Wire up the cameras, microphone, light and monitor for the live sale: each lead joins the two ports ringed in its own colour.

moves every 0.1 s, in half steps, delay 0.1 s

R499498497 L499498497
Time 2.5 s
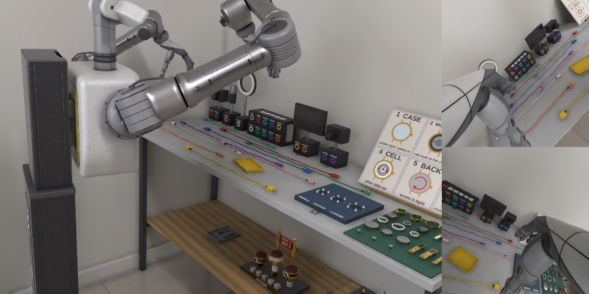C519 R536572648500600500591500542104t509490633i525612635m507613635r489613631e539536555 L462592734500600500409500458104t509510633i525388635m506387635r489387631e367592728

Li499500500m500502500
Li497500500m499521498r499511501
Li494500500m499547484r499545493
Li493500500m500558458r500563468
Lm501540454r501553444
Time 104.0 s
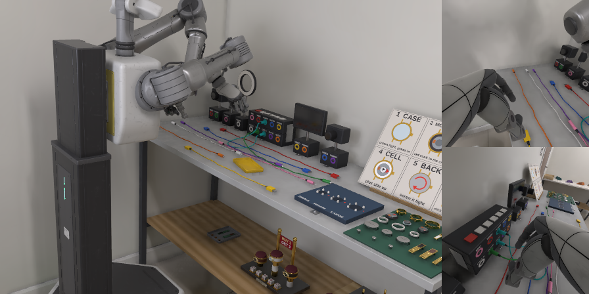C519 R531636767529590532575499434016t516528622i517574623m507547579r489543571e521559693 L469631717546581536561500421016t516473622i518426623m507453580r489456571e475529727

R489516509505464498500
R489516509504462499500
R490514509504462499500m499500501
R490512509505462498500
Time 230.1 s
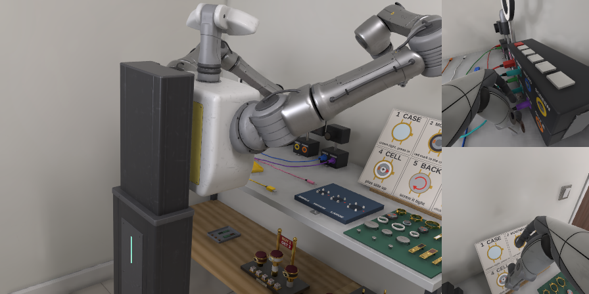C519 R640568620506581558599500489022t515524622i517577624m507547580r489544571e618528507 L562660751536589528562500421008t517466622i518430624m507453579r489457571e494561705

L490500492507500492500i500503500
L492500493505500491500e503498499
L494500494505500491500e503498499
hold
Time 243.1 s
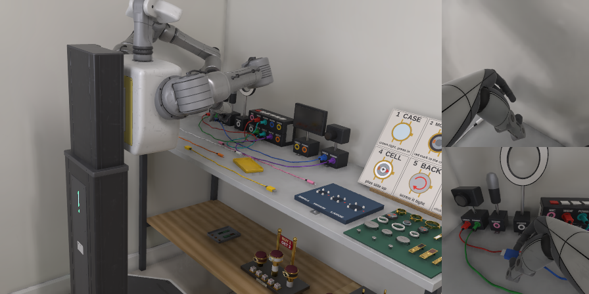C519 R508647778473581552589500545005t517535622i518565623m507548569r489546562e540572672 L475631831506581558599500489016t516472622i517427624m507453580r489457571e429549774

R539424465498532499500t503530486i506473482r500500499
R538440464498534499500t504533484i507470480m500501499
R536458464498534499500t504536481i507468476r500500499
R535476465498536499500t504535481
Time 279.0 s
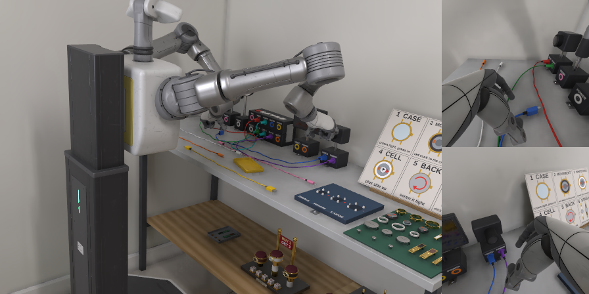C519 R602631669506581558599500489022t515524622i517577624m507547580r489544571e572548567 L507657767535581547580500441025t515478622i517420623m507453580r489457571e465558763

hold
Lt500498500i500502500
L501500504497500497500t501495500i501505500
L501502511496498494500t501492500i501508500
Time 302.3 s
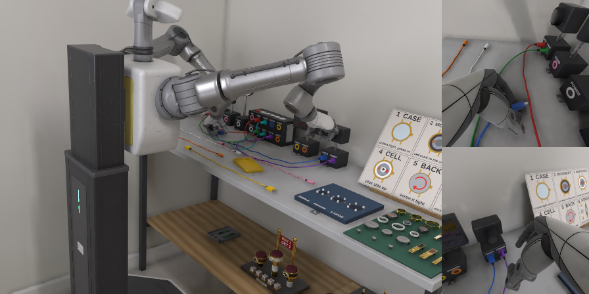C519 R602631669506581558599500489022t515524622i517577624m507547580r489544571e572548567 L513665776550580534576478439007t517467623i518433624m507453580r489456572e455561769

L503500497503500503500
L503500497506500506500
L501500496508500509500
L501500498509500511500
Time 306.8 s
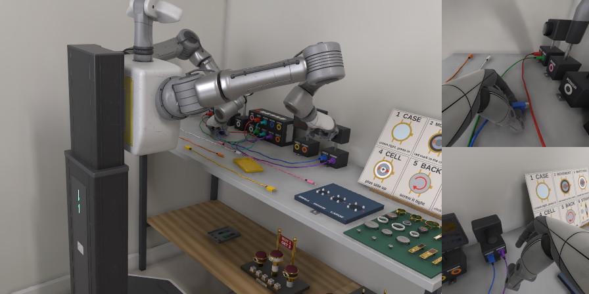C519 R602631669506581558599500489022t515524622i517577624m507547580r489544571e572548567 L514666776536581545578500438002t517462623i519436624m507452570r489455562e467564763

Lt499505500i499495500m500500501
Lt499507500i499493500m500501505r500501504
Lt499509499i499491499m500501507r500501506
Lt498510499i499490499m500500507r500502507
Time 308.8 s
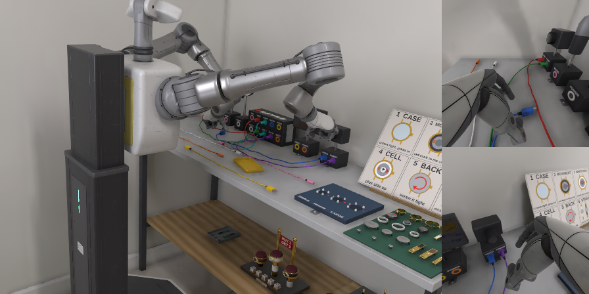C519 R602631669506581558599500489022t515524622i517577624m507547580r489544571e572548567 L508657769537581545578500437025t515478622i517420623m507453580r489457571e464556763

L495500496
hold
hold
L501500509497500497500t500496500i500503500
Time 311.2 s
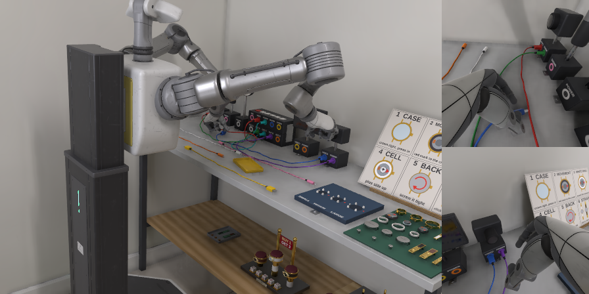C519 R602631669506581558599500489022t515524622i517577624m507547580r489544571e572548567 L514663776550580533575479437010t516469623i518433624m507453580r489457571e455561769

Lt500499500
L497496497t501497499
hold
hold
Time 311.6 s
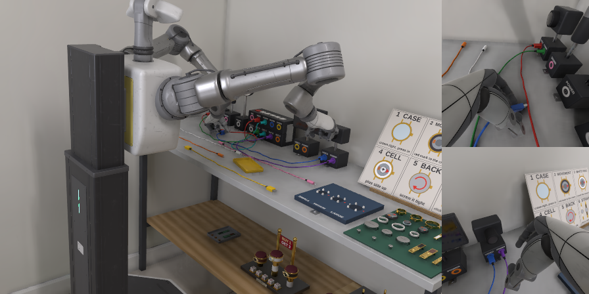C519 R602631669506581558599500489022t515524622i517577624m507547580r489544571e572548567 L514663776551579534575479437009t517468623i518433624m507453580r489457571e455561769

Lt500499499
L498494499498500499500t499502500i499497500
L499482497t499506500i499493500
L501474496500500500500t499509500i499491500
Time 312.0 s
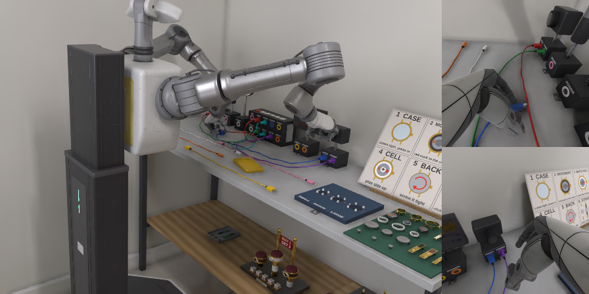C519 R602631669506581558599500489022t515524622i517577624m507547580r489544571e572548567 L515662775551580533575478437011t516469623i518429624m507453580r489457571e455560769

L503472497501500503500t498511500i498490500
L506478496503500503500t498511501i499489501
L506486494504500506500t498509503i499491503
L506494494506500506500i500495502
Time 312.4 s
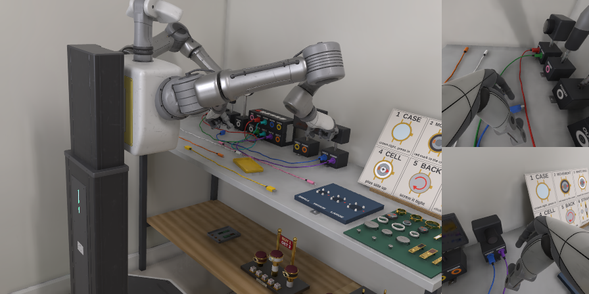C519 R602631669506581558599500489022t515524622i517577624m507547580r489544571e572548567 L516658775549580534575481437031t514482624i516416625m507453580r489457571e456557768

L506496496506500506500
L506496494504500506500
L506496494504500506500e526500486
L506496494504500506500
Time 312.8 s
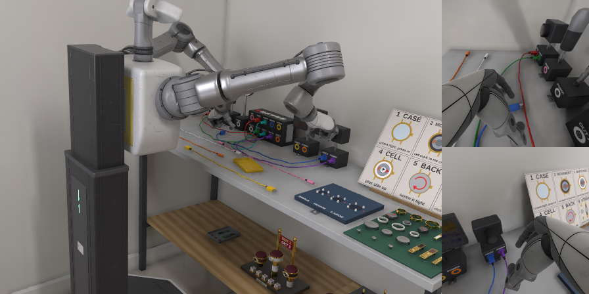C519 R602631669506581558599500489022t515524622i517577624m507547580r489544571e572548567 L517657774545581537576487436034t514484626i516415626m507453580r489457571e460557765

L506496494506500506500
L506496494506500506500
L506496494504500506500
L506496496504500506500
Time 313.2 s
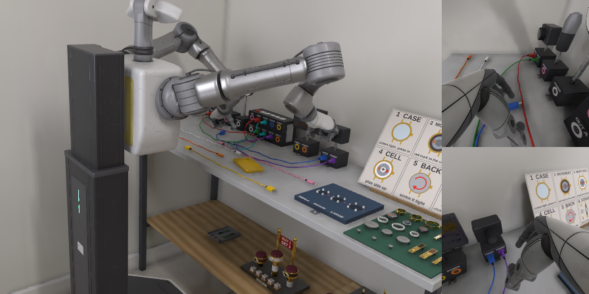C519 R602631669506581558599500489022t515524622i517577624m507547580r489544571e572548567 L519656772541582541576494436034t514484626i516415626m507453580r489457571e465557763

L506496496505500504500
L506496494507500504500
L506496494506500506500
L504496495
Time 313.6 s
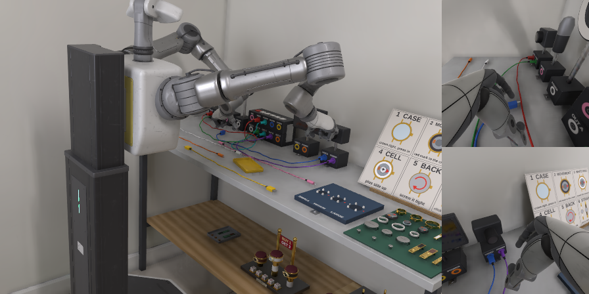C519 R602631669506581558599500489022t515524622i517577624m507547580r489544571e572548567 L521656771538581544577499436034t514484626i516415626m507453580r489457571e469558760

L501498498501500503500
hold
hold
hold
L496508501
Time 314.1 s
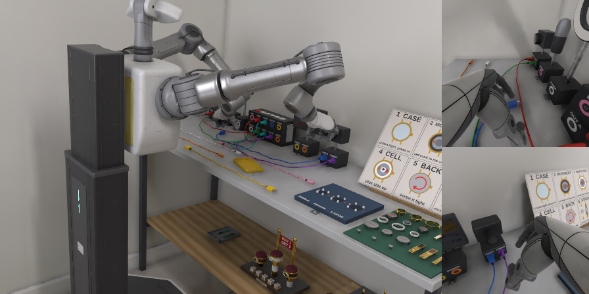C519 R602631669506581558599500489022t515524622i517577624m507547580r489544571e572548567 L521656771537582545577501436034t514484626i516415626m507453580r489457571e470558759

L493516502
L493518502
L496516501
L496514501
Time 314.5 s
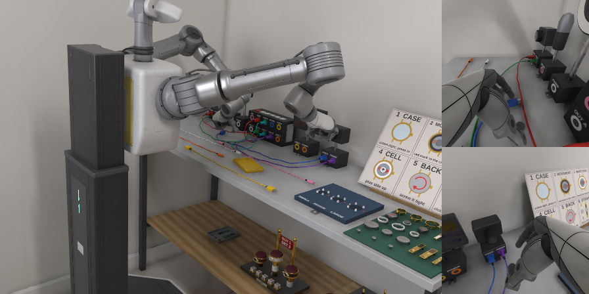C519 R602631669506581558599500489022t515524622i517577624m507547580r489544571e572548567 L520659771537582544577501436034t514484626i516415626m507453580r489457571e470560760

L496512501
L499506497
L503502497
L504502495i499500501
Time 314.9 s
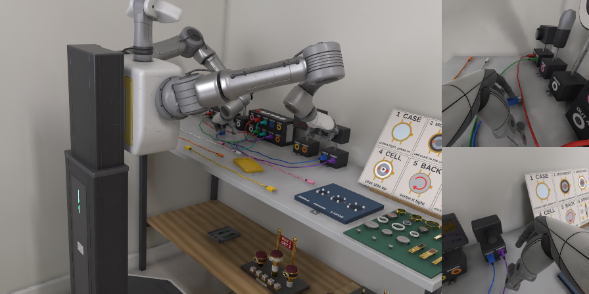C519 R602631669506581558599500489022t515524622i517577624m507547580r489544571e572548567 L520661771537582545577501436034t514484626i517414626m507453580r489457571e471561759

L504502495
L506502494i498501501
L507502492
L509502492
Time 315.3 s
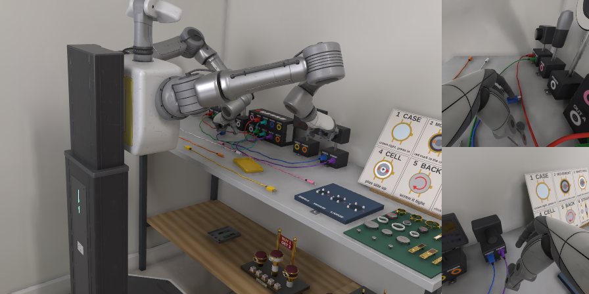C519 R602631669506581558599500489022t515524622i517577624m507547580r489544571e572548567 L522661770537582545577501436033t514484626i516416626m507453580r489457571e472562758

L507504492
L507504492
L506504494
L506506496i500499500
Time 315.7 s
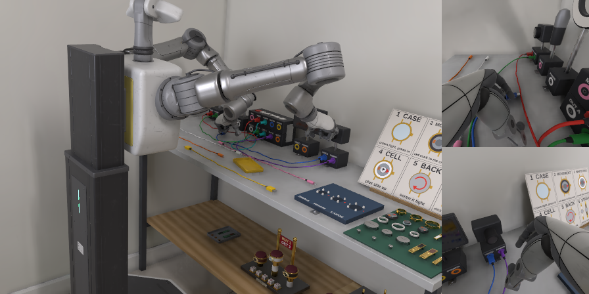C519 R602631669506581558599500489022t515524622i517577624m507547580r489544571e572548567 L524661768537582545577501436034t514484626i516415627m507453580r489457571e474563757

L504508495i500498500
L501508496
L499506497
L498504499
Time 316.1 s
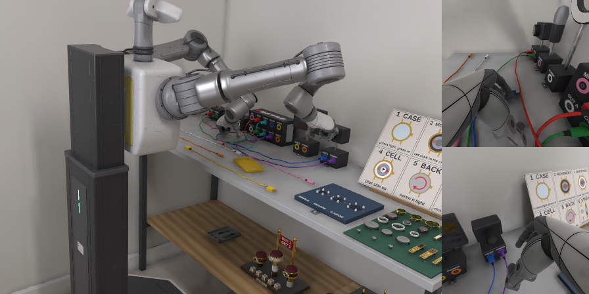C519 R602631669506581558599500489022t515524622i517577624m507547580r489544571e572548567 L525663767537582545577501436034t514484626i516414627m507453580r489457571e475564757

hold
hold
L497502503498500495500
L495504502494500494500
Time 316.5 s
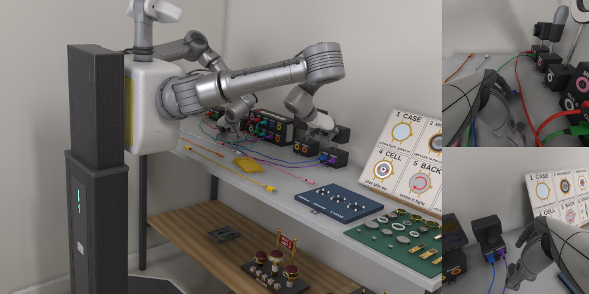C519 R602631669506581558599500489022t515524622i517577624m507547580r489544571e572548567 L525663767537581545577500436034t514484626i516415627m507453580r489457571e475564757

L495506502494500492500
L497508503494500492500
L497508503492500491500
L497500501494500494500i500499500
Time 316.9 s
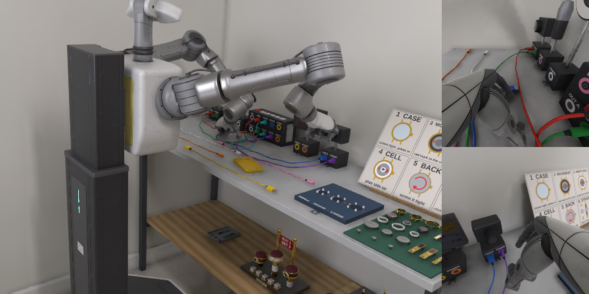C519 R602631669506581558599500489022t515524622i517577624m507547580r489544571e572548567 L525664768541581541577494436035t514484626i516414627m507453580r489457571e473565759

L496498499
L496498499499500497500i501500500
Li500501500
hold
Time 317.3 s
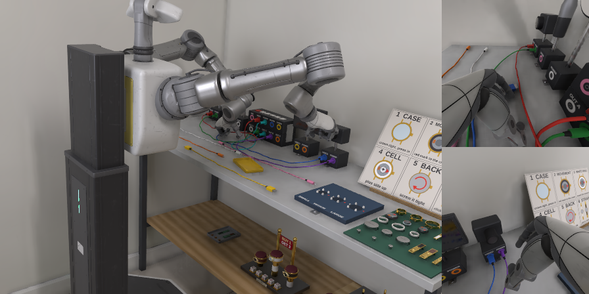C519 R602631669506581558599500489022t515524622i517577624m507547580r489544571e572548567 L525664767543581540576491436034t514484626i516414627m507453580r489457571e472564759

hold
L498486499t500499498i500502498
L501474498t501495497i500505497
L499466497t502492497i501508497
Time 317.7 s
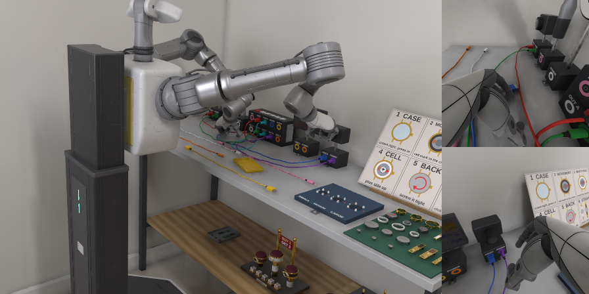C519 R602631669506581558599500489022t515524622i517577624m507547580r489544571e572548567 L525662767543581540576491436031t514482624i516417625m507453580r489457571e471563760

L492468497t502491499i501504499
L475476500501496503500i500503500
L455486502504492506500t500499501
L442494502506490506500t499505501i501504499
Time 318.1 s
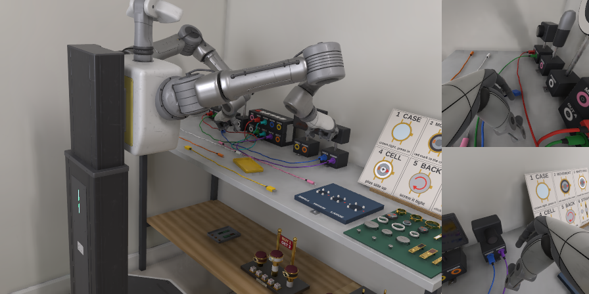C519 R602631669506581558599500489022t515524622i517577624m507547580r489544571e572548567 L521657767540581542578494438021t516474623i517422624m507453580r489457571e469559760

L438498502504490506500t500499499i500502500
L442500502504492506500i500501500
L451500500504492506500t501492498i501504499m500500499r500500499e495496502
L470500500t500499500i500501500m500500501r500500501
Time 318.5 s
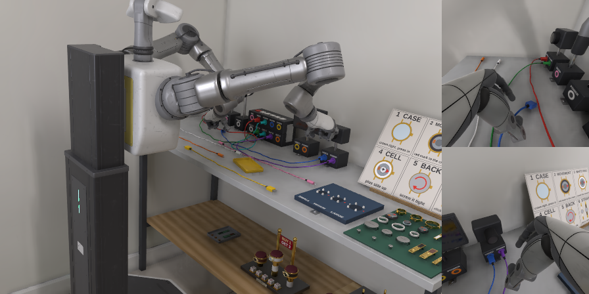C519 R602631669506581558599500489022t515524622i517577624m507547580r489544571e572548567 L509657768534581547582499443018t516473622i517425623m507453580r489457571e466558762

Lt500498499i500503499m499500500r500500501
Lt500501501i500499501m500500501
L497498501t500501500
L497498501t500501500i500500501
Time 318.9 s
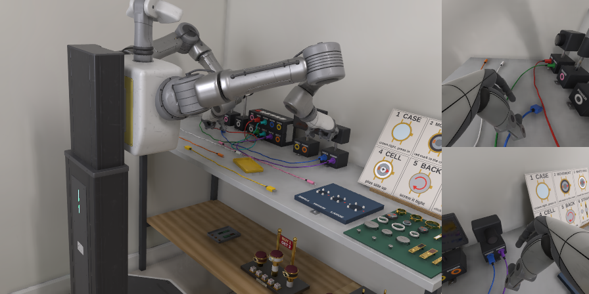C519 R602631669506581558599500489022t515524622i517577624m507547580r489544571e572548567 L508657768533581548583500443017t516472622i518426624m507453580r489457572e466558762

L501498504496494501500
L506498508491488501500
L506498513487486500500
L506500513487486500500
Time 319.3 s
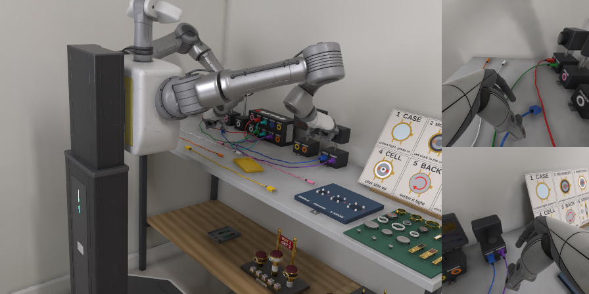C519 R602631669506581558599500489022t515524622i517577624m507547580r489544571e572548567 L509657769529584545586497449017t516473622i518426624m507453580r489457572e464558763

L506498513488484498500
L506498513488484498500
L506498513488484498500
L506498513488486498500
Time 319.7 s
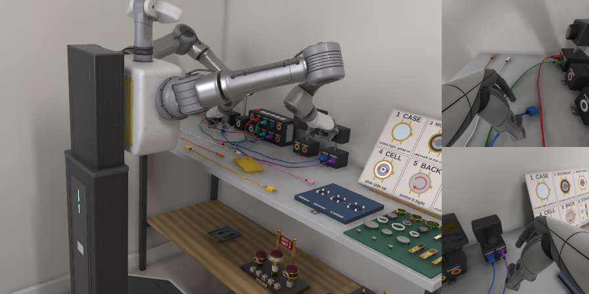C519 R602631669506581558599500489022t515524622i517577624m507547580r489544571e572548567 L510657772525588541592493460017t516473622i518426624m507453580r489457572e462560765

L506498513486486497500
L506498513487486495500
L506500513489486496500
L506498513489484496500
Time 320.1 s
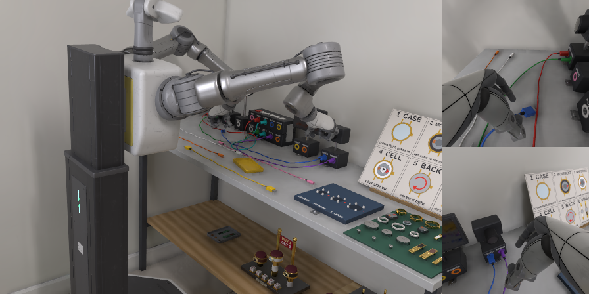C519 R602631669506581558599500489022t515524622i517577624m507547580r489544571e572548567 L512657774522591535595488471017t516473622i518426624m507453580r489457572e460562767

L506498513489484496500
L506498513489486496500
L506498513487488495500
L506500513489488494500
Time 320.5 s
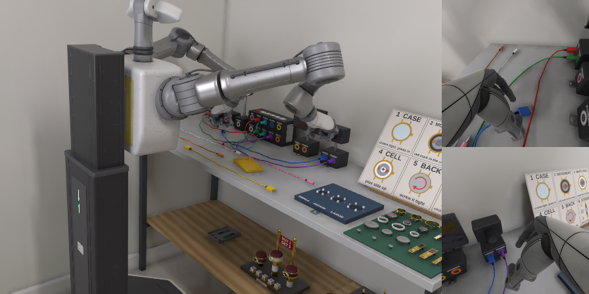C519 R602631669506581558599500489022t515524622i517577624m507547580r489544571e572548567 L514657777521593529597484483017t516473622i518426624m507453580r489457572e458564768

L503512510493490496500
L501524504
L499528504498498499500
L497526501
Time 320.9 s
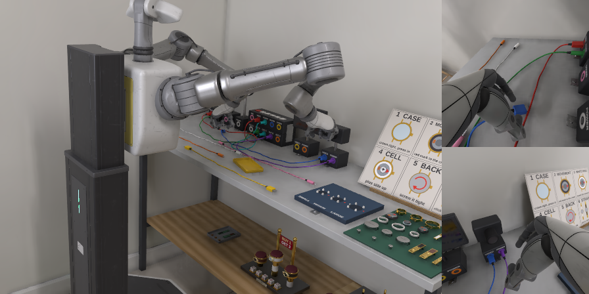C519 R602631669506581558599500489022t515524622i517577624m507547580r489544571e572548567 L515661778521594527598482488017t516473622i518426624m507453580r489457572e458568769

L497516501
hold
L498498499
hold
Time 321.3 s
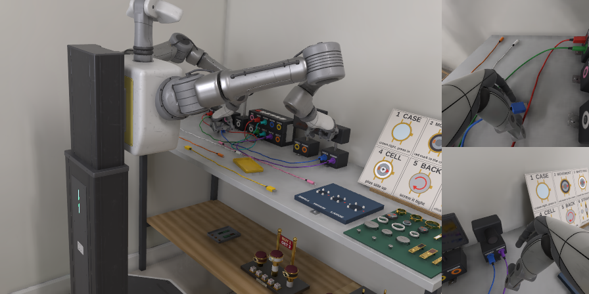C519 R602631669506581558599500489022t515524622i517577624m507547580r489544571e572548567 L515664778521594527598481489017t516473622i518426624m507453580r489457572e459569769

hold
hold
L497500501t500497501i500504500
Lt501496501i501506500
Lt501495500
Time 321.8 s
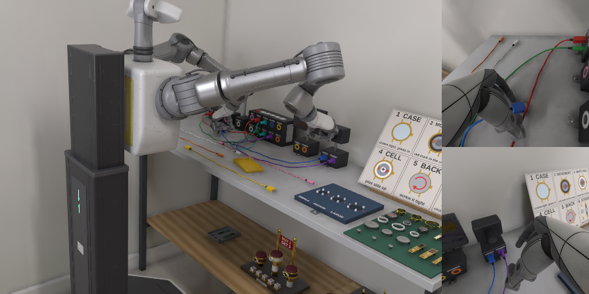C519 R602631669506581558599500489022t515524622i517577624m507547580r489544571e572548567 L515664779521594527598481489013t516471623i518429624m507453580r489457572e459569769

Lt501495500i501506500
Lt501494500i500506500
L499498497t501495500i500506500
L498498489t501495499i501505498m500500499r500500499
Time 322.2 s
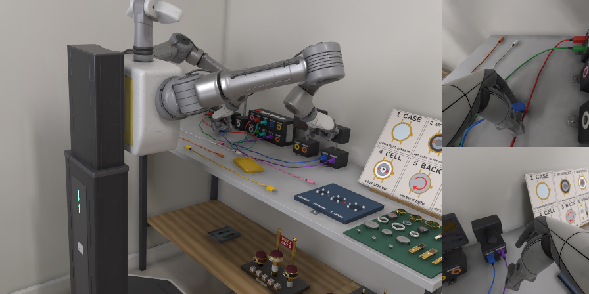C519 R602631669506581558599500489022t515524622i517577624m507547580r489544571e572548567 L515664779521594527598481489007t517466623i518434625m507453580r489457572e459569769

L495496477t501490497i502510495m500500497r500500497
L494492473502500501500t501487495i502514493m500500496
L496488475506500502500t501487496i502513494r500500497
L498484482508498507500t501487496m500500497r500500497
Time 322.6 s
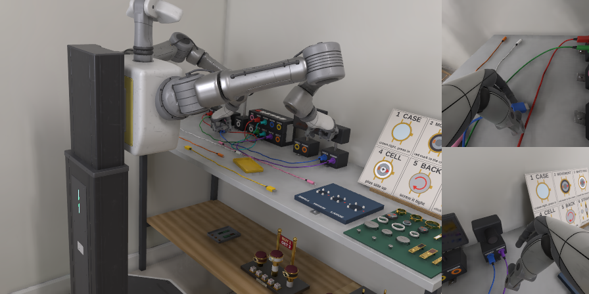C519 R602631669506581558599500489022t515524622i517577624m507547580r489544571e572548567 L514663774521594529598482488005t517466622i518435624m507453577r489457569e460568768

L498482489513498511500t501487496m500500497r500500497
L500482494515498511500t501488496m500500497r500500497
L498482493516498510500t501488496m500500497r500499497
L498482493516498510500
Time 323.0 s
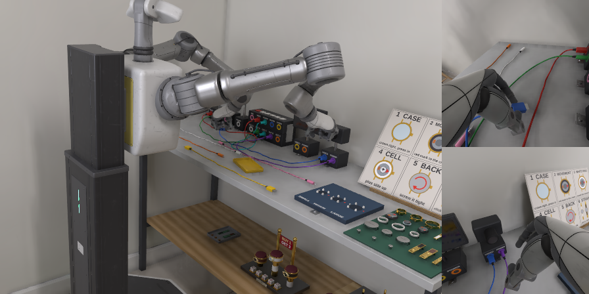C519 R602631669506581558599500489022t515524622i517577624m507547580r489544571e572548567 L514659772513591538599491488005t517465622i519435624m507453573r489456565e465566764

L498482493517498512500t501488496m500500497r500499497
L498484495515500511500
L499484496514500509500t501488496m500500497r500499498
Lt501488496m500499498
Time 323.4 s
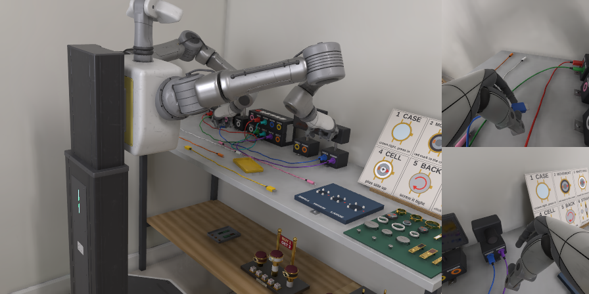C519 R602631669506581558599500489022t515524622i517577624m507547580r489544571e572548567 L514655772506587549599500488005t517465622i519435624m507453569r489455561e471565760

Lt501488496m500499498r500499499
Lt501488496m500499499r500499499
Lt501488496
Lt501488496
Lt501488496
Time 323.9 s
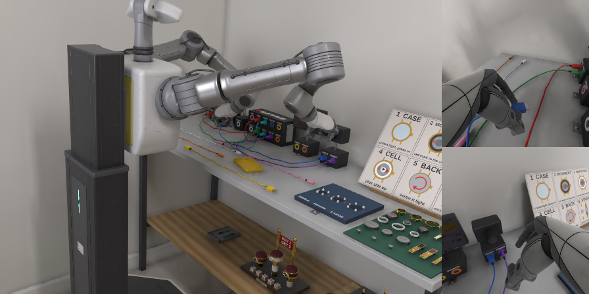C519 R602631669506581558599500489022t515524622i517577624m507547580r489544571e572548567 L514655772506587549599500488006t517465622i519435624m507452568r489454560e471565760

L502486494502502501500t502479492i504521488m500500501r500500501
L510464489504506499500t504468485i507531479
L522442480504512499500t505463481i508534474
L530426474504516499500t505463480i507534474
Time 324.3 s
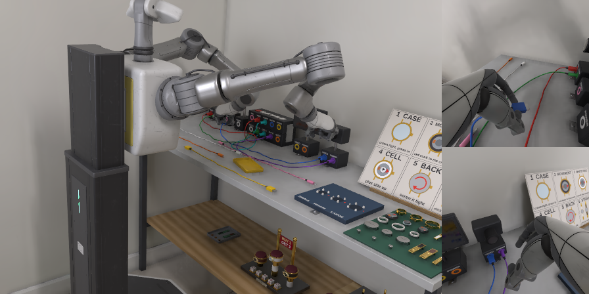C519 R602631669506581558599500489022t515524622i517577624m507547580r489544571e572548567 L517649770508586551599500484005t517465622i519435624m507452569r489454561e472561758

L536422468507520498500t505463481m500500499r500500499e519448468
L542428464510524497500t504464481
L547448461511530498500t504465481
L550472460511532498500t504465481
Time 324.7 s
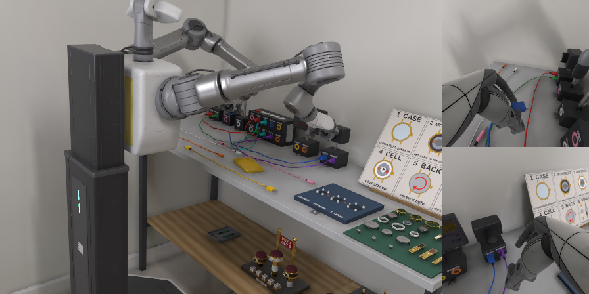C519 R602631669506581558599500489022t515524622i517577624m507547580r489544571e572548567 L528634761520582554593501464004t517463622i519434624m507452568r489454560e476550751

L548490459510534495500t504465481
L547496461511534493500t504465481
L547498461511534493500t504465481
L545498460509534492500t504465481
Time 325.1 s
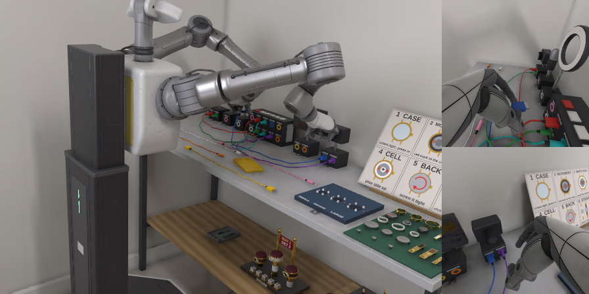C519 R602631669506581558599500489022t515524622i517577624m507547580r489544571e572548567 L538633754535577553583501445004t517463622i519434624m507452568r489454560e482548744

L545504460509534492500t504465481
L544512464509532492500t504465481
L542528470507528492500t504465481
L541542480504522493500t504465481
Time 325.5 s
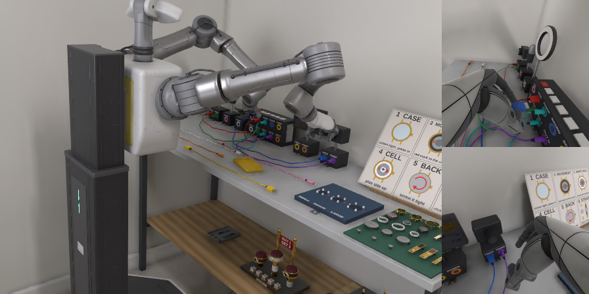C519 R602631669506581558599500489022t515524622i517577624m507547580r489544571e572548567 L548636746551572548568501427004t517463622i519434624m507452568r489454560e487549738

L539546498504514495500t504465481
L537536515501508496500t504465481
L531526525t504465481
L528518529t504465481
